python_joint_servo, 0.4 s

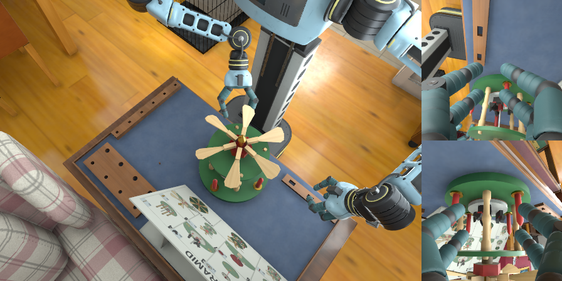R joints 75 17 -116 130 14 -71 -3, 311 86 122, 49 49 -73, -71 70 -1, 60, tips 19 -38 131, 19 38 131, -19 38 131, -19 -38 131. L joints 91 89 -106 95 -70 79 9, 379 428 152, -10 -35 -93, 99 10 -14, 19, tips 18 18 131, 19 -18 131, -19 -18 131, -19 17 131. Torso joints 755. Base. Camera 727 330 884, -34 -28 -90, -68 73 3
right.servo_j([1.306, 0.289, -2.019, 2.266, 0.246, -1.240, -0.045])
right.gripper.move(0.060)
right.move_thumb(0.019, -0.038, 0.131)
right.move_index(0.019, 0.038, 0.131)
right.move_middle(-0.019, 0.038, 0.131)
right.move_ring(-0.019, -0.038, 0.131)
left.servo_j([1.586, 1.553, -1.844, 1.664, -1.219, 1.383, 0.156])
left.gripper.move(0.019)
left.move_thumb(0.018, 0.018, 0.131)
left.move_index(0.019, -0.018, 0.131)
left.move_middle(-0.019, -0.018, 0.131)
left.move_ring(-0.019, 0.017, 0.131)
torso.move(0.755)
base.move(0.000, 0.000, 0.000)

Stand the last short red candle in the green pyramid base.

right.servo_j([1.589, 0.625, -1.975, 2.396, 0.806, -1.083, -0.389])
left.servo_j([1.586, 1.555, -1.844, 1.664, -1.219, 1.384, 0.155])
left.gripper.move(0.020)
